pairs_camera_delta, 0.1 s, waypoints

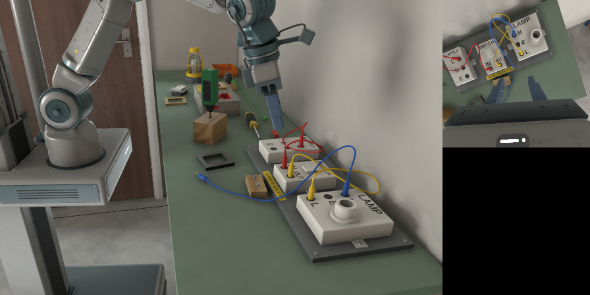R 114 -61 738, 28 88 39, -10 43 -90, 49. Base. Camera 482, -1 -90 -43

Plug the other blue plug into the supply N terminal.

position x=-15 y=-1 z=+16 rotation rx=+0.6 ry=+1.5 rz=+6.0 grip=-1 | base forward=+0 left=+0 turn_left=+0.0
